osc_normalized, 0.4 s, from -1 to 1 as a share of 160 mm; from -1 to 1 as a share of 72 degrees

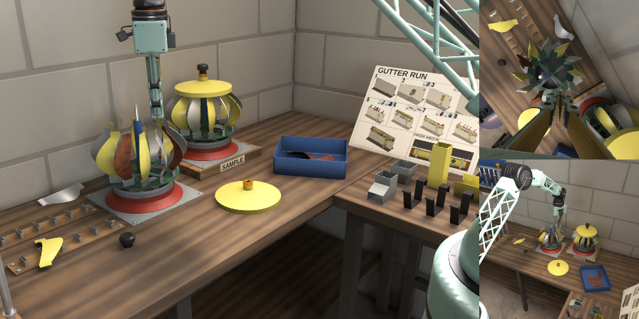R 961 -109 1013, 0 0 -100, 77 -64 0, 0. Base. Camera -42 624 1371, 64 -67 -38, -73 -69 -1

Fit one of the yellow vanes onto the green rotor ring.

[-0.002, 0.000, -0.011, 0.000, 0.000, 0.000, 1.00, 0.000, 0.000, 0.000]
